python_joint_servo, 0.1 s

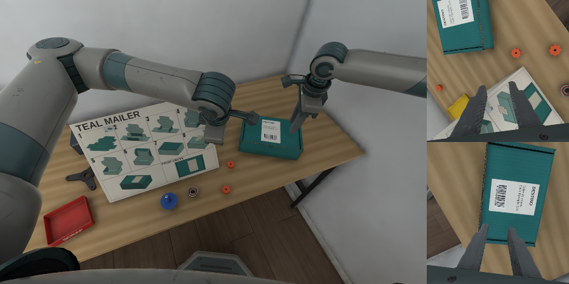R joints 89 44 -97 105 82 -81 -21, 616 -239 968, 8 -1 -100, 99 -13 8, 35. L joints 85 21 -92 127 62 -93 11, 521 20 1001, 37 -4 -93, -92 7 -37, 40. Torso joints 770. Base. Head 5 53. Camera 130 6 1486, 59 5 -80, 9 -100 0
right.servo_j([1.549, 0.768, -1.694, 1.835, 1.437, -1.407, -0.359])
right.gripper.move(0.035)
left.servo_j([1.487, 0.371, -1.609, 2.214, 1.083, -1.625, 0.187])
left.gripper.move(0.040)
torso.move(0.770)
base.move(0.000, 0.000, 0.000)
head.move(0.089, 0.927)

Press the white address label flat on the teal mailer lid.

right.servo_j([1.577, 0.934, -1.676, 1.902, 1.457, -1.433, -0.420])
right.gripper.move(0.040)
left.servo_j([1.486, 0.371, -1.610, 2.212, 1.082, -1.625, 0.186])
